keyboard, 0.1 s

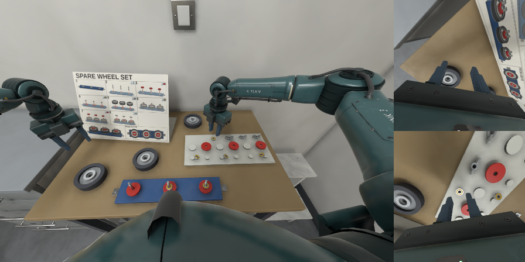R 80 419 423, -1 100 0, 67 1 -74, 32. L -448 377 320, 1 100 0, 74 0 67, 55. Base. Head -10 45. Camera 482, 0 70 71, 100 0 0

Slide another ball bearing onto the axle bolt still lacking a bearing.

R> f11
